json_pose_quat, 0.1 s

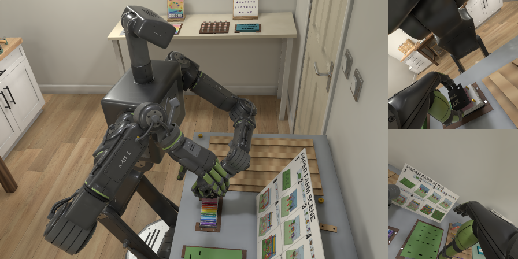R 302 -309 419, 0 0 -100, 100 0 0, 96, tips 15 -12 123, 21 106 124, 4 106 125, -13 107 122, -28 104 102. L 237 -69 80, -1 1 -100, 98 20 -1, 55, tips 15 -11 124, 24 -81 126, 6 -80 126, -10 -41 60, -22 -41 55. Base. Camera 506 -874 1069, -27 73 -63, 95 30 -7
{"right": {"position": [0.302, -0.309, 0.419], "rotation": [0.001, -0.707, -0.707, 0.000], "gripper": 0.096, "thumb": [0.015, -0.012, 0.123], "index": [0.021, 0.106, 0.124], "middle": [0.004, 0.106, 0.125], "ring": [-0.013, 0.107, 0.122], "little": [-0.028, 0.104, 0.102]}, "left": {"position": [0.237, -0.069, 0.080], "rotation": [0.005, -0.631, -0.776, -0.001], "gripper": 0.055, "thumb": [0.015, -0.011, 0.124], "index": [0.024, -0.081, 0.126], "middle": [0.006, -0.080, 0.126], "ring": [-0.010, -0.041, 0.060], "little": [-0.022, -0.041, 0.055]}, "base": [0.000, 0.000, 0.000]}

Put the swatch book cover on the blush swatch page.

{"right": {"position": [0.302, -0.308, 0.420], "rotation": [0.000, -0.707, -0.707, 0.001]}, "left": {"position": [0.238, -0.072, 0.078], "rotation": [0.002, -0.639, -0.770, 0.002], "gripper": 0.040, "thumb": [0.015, -0.016, 0.124], "index": [0.024, -0.079, 0.126], "middle": [0.006, -0.078, 0.125], "little": [-0.021, -0.041, 0.055]}}
